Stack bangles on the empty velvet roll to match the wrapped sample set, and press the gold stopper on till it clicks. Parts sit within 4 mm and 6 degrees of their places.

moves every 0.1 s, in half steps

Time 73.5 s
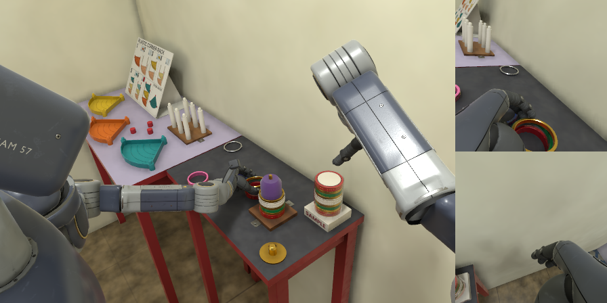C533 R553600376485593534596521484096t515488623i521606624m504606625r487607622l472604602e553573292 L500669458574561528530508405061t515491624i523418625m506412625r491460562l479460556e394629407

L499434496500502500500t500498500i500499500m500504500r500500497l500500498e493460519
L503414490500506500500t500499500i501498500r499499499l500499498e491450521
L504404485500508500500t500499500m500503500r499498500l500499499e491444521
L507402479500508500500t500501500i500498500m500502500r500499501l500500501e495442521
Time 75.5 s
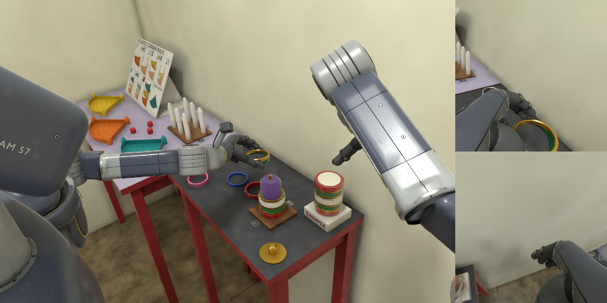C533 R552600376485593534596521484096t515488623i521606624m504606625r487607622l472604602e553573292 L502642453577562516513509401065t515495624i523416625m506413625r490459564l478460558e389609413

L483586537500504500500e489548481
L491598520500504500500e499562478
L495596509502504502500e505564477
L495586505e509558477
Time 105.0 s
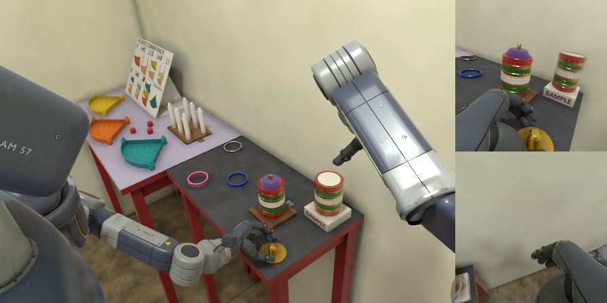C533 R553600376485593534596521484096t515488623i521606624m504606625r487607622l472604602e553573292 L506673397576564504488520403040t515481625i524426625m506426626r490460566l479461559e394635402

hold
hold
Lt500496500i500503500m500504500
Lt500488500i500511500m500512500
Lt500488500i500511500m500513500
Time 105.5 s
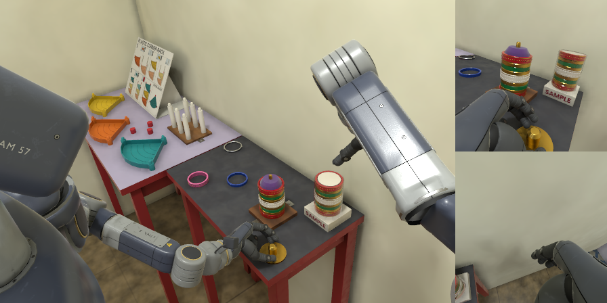C533 R552600376485593534596521484096t515488623i521606624m504606625r487607622l472604602e553573292 L506674397577564504488520403031t515476625i524430625m506431626r490460566l479461559e394636402

Lt500488500i500512500m500508500
Lt500496500i500505500m500506500
L500500498t500499499i499500500m500503499
Lt500492497i499502499m499506497
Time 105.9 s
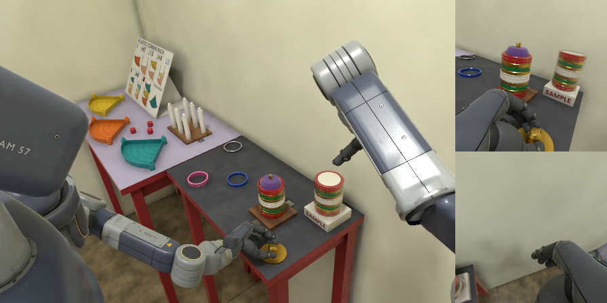C533 R552600376485593534596521484096t515488623i521606624m504606625r487607622l472604602e553573292 L506674397577564504488521403017t516470625i524439626m507438627r490460566l479461559e394636402

Lt501483494i499506497m499509495r500500497l500500498
Lt502477492i499510497m499511495
Lr500500497l501500497
Lt501479493r500500497l501499497
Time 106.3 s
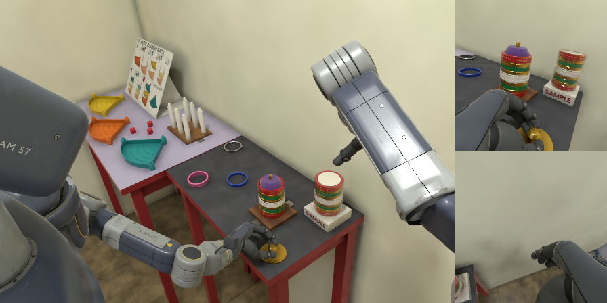C533 R553600376485593534596521484096t515488623i521606624m504606625r487607622l472604602e553573292 L506674397577564504488521403014t516468624i524440625m506438625r490460563l479461557e395636402

Li498508497m500511495r500500497
Lr500500497l500500498
Lr500500497l500500498
L498492498
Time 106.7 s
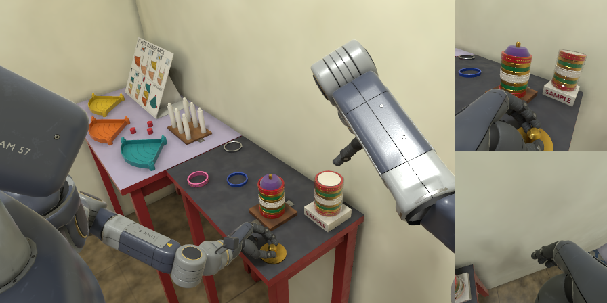C533 R553600376485593534596521484096t515488623i521606624m504606625r487607622l472604602e553573292 L506674397577564504488521403014t516468624i523440625m506438625r490460559l479461554e395636402

L498484500
L501466506r500499498l500499498
L502450512
L501430524500498500500e499468522
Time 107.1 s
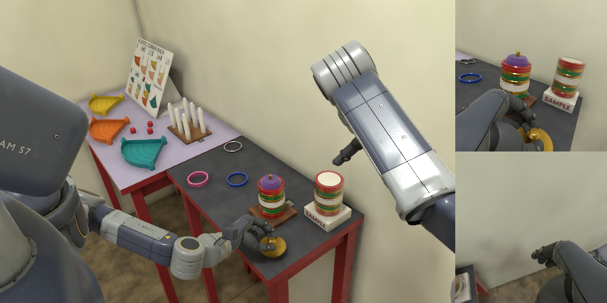C533 R553600376485593534596521484096t515488623i521606624m504606625r487607622l472604602e553573292 L506667399576564504488520403014t516468624i523440625m506438625r491460557l479460552e394634404

L501416538r499498499l500499499e498456529
L502412544500498500500e498450531
L502410544e498446529
L503410546502496498500e500444526
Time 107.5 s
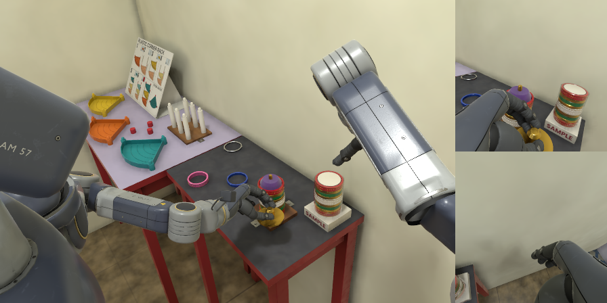C533 R553600376485593534596521484096t515488623i521606624m504606625r487607622l472604602e553574292 L507649408576565505489520403014t516468624i523440625m506438625r490458556l478459551e393623410

L501414550e497440523
L503430564500496500500
L503448578500496500500
L505474588500496500500e487464506
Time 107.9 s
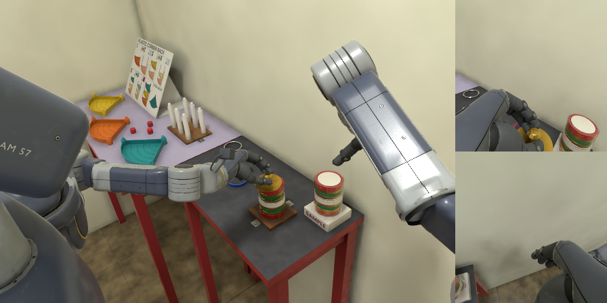C533 R552600376485593534596521484096t515488623i521606624m504606625r487607622l472604602e553574292 L507634423576564507492520402014t516468624i523440625m506439625r490458556l478459551e391611414

L505498588500496500500e492478503
L502508572e496490501
L501510550502498498500e500496500
L500506526e502502500
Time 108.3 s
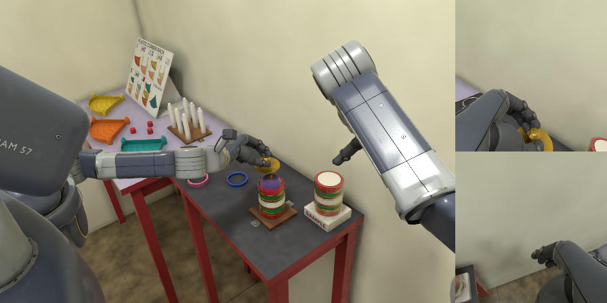C533 R552600376485593534596521484096t515488623i521606624m504606625r487607622l472604602e553573292 L508635439576564509494520402014t516468624i523440625m506439625r490458556l478459551e390607414

L499502506t500480492r500499500e504504499
Le504506499
hold
hold
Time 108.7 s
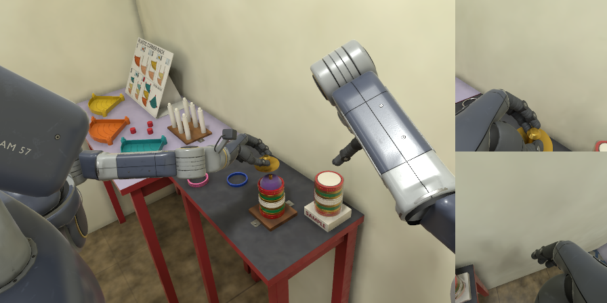C533 R552600376485593534596521484096t515488623i521606624m504606625r487607622l472604602e553574292 L508635440577564509494521402014t515468624i523440625m506438625r490457556l478459551e389608414

L503498481
L507502465
L509508462498500502500
L508512469
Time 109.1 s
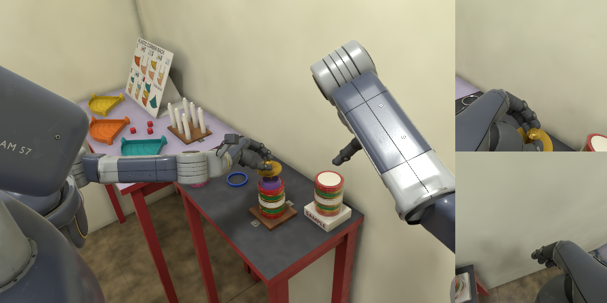C533 R552600376485593534596521484096t515488623i521606624m504606625r487607622l472604602e553573292 L510636435576564509494520402014t515468624i523440625m506438625r490457556l478459551e391611414

L503514481e510510501
L501516492e504510499
L499516496e502512498
L497516496e499512496
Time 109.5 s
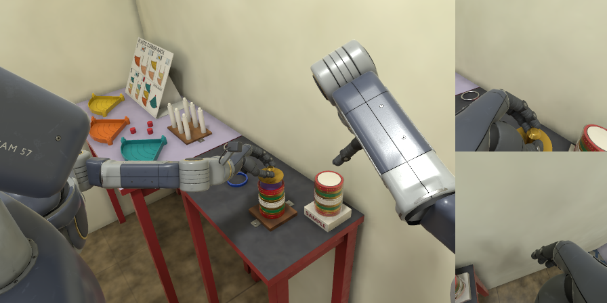C533 R552600376485593534596521484096t515488623i521606624m504606625r487607622l472604602e553574292 L510640433576565508494520402014t515468624i523440625m506439625r490457556l478459551e392613413

Le502506498
L500502498
hold
hold
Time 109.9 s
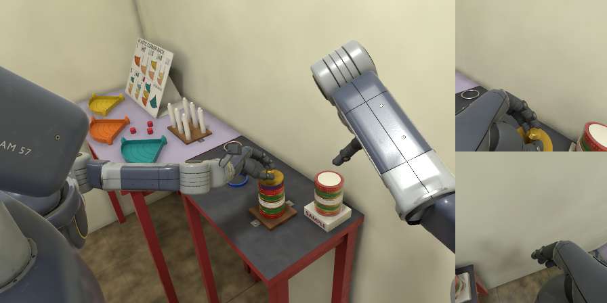C533 R552600376485593534596521484096t515488623i521606624m504606625r487607622l472604602e553573292 L510641433576565508494520402014t515468624i523440625m506439625r490457556l478459551e392614413

L500508498
L500516498
L500522498
L500528500t499481494
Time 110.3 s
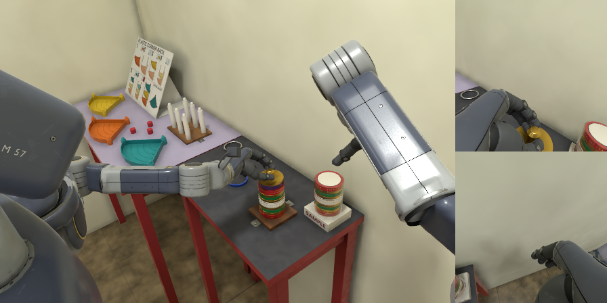C533 R552600375485593534596521484096t515488623i521606624m504606625r487607622l472604602e553573292 L510642432577564509494521402014t517467623i524438625m507438625r490457556l478459551e392616412

L502532500e506512497
L502534500t500481494e506512497
Le506510499
L502528502
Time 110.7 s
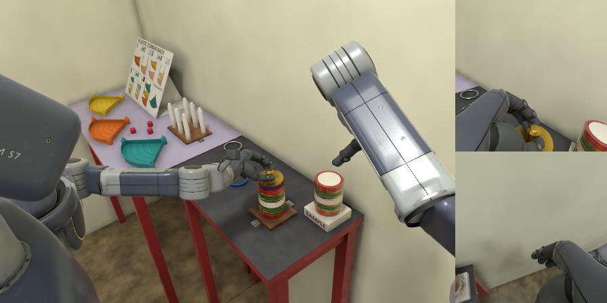C533 R552600375485593534596521484096t515488623i521606624m504606625r487607622l472604602e553574292 L510642432577563509494522403014t519466623i524437625m508437625r490457556l478459551e392617412

L502516502
L502504502
L502492502
L502484500e507484507
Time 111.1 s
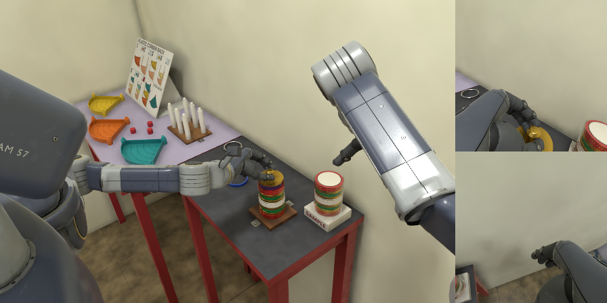C533 R553600376485593534596521484096t515488623i521606624m504606625r487607622l472604602e553574292 L510642433576565508494520402015t516468624i524438625m506438625r490457556l478459551e392615413

L502484500e503488506
Lt503480493i499508498m499511496e505494503
L500490498
Lt505478492i499506498
Lt504483494i499504498m500508496
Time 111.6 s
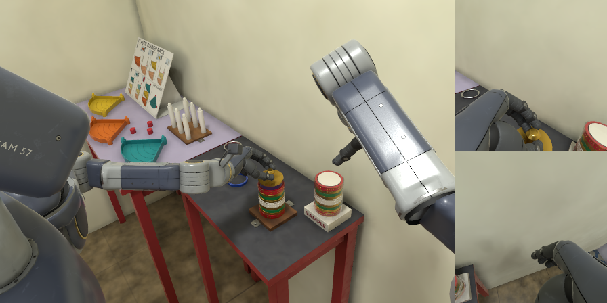C533 R552600376485593534596521484096t515488623i521606624m504606625r487607622l472604602e553573292 L510641433576565508494519402014t515469624i523440625m505438626r490457556l478459551e392614413

L500494498t501494499i500501500m500503499
Lt500501500i500499500m500499500
L500496498t500502500i500498500m500498500
L498498498t501503500i500496500m500497500
L492492499t501503499i500495500m500496499
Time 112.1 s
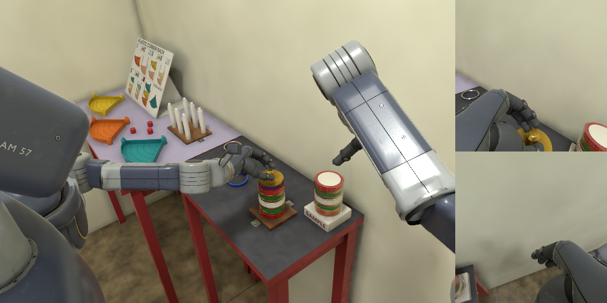C533 R553600376485593534596521484096t515488623i521606624m504606625r487607622l472604602e553573292 L510640433576565508494520402021t515472624i524437625m505435626r490457556l478459551e392614413

L482482499t501511500i500487501m500488500r500501502l500500503
L463466493t500518500i500481500m500481500r500502506l500501503e467472495
L444452490t500521500i500478500m501479500r500501504l501502506e448456489
L432442488l500501504e434454479
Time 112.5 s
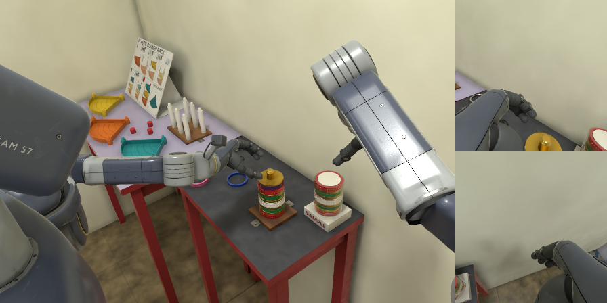C533 R552600376485593534596521484096t515488623i521606624m504606625r487607622l472604602e553573292 L501632432576565509494520402062t515491624i524415625m506414626r490459561l479460555e384608412

L429442484r500500502l500500503e429450472
L441454484l500500502e439454472
L460468490i500499500r500500502e458470478
L481484495r500500502l501500502e480484489
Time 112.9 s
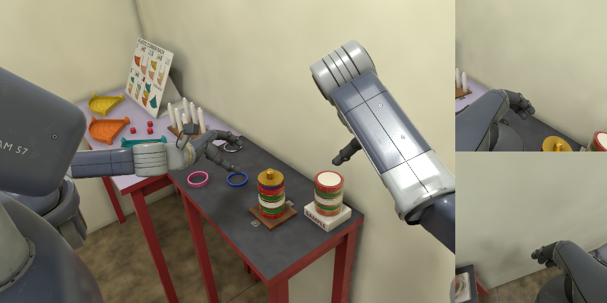C533 R552600376485593534596521484096t515488623i521606624m504606625r487607622l472604602e553573292 L489624429576565509494520402070t515496624i524411625m506411625r490459563l478460558e372599405

L493494497r500500502e493492497
Lr500500502l501500501e500498500
hold
Lr500501501
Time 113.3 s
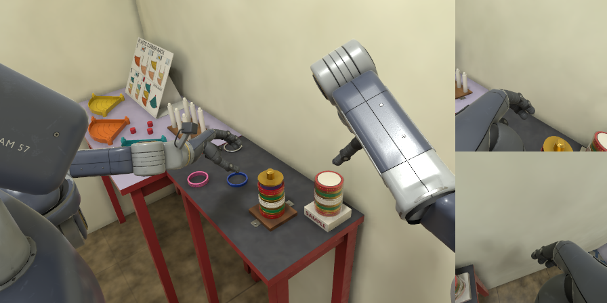C533 R552600376485593534596521484096t515488623i521606624m504606625r487607622l472604602e553573292 L489623430576565508494520402070t515496624i524411625m506411625r490459565l479460559e370598405

Lr500501501
hold
hold
hold
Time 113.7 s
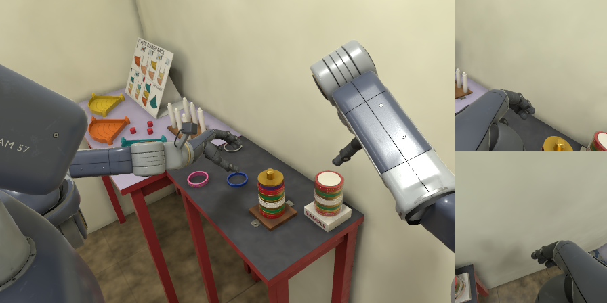C533 R552600376485593534596521484096t515488623i521606624m504606625r487607622l472604602e553573292 L489623430576565508494520402070t515496624i524411625m506411625r490460566l479460559e370598405

hold
hold
hold
hold
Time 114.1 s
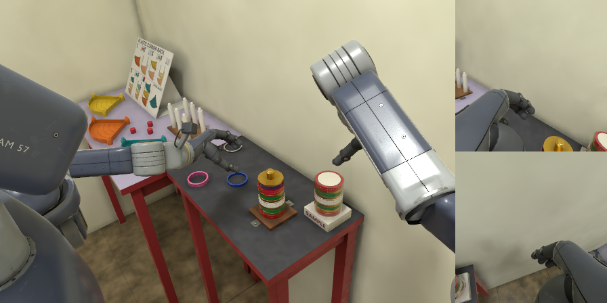C533 R552600376485593534596521484096t515488623i521606624m504606625r487607622l472604602e553573292 L489623430576565508494520402070t515496624i524411625m506411625r490460566l479460559e370598405

done
